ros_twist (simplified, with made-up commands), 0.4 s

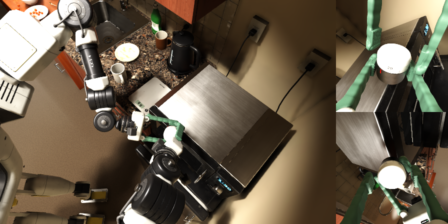R 646 204 1230, 13 67 -73, -64 -51 -57, 81. L 652 230 1202, 96 -8 -25, -23 -70 -68, 59. Camera 629 -47 1912, 1 46 -89, 100 0 1

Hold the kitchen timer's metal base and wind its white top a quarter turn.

right_twist: {linear: {x: -0.001, y: -0.010, z: 0.012}, angular: {x: 0.00, y: 0.00, z: 0.00}}
right_gripper: {position: 0.087}
left_twist: {linear: {x: 0.000, y: 0.000, z: 0.000}, angular: {x: 0.00, y: 0.00, z: 0.00}}
left_gripper: {position: 0.049}
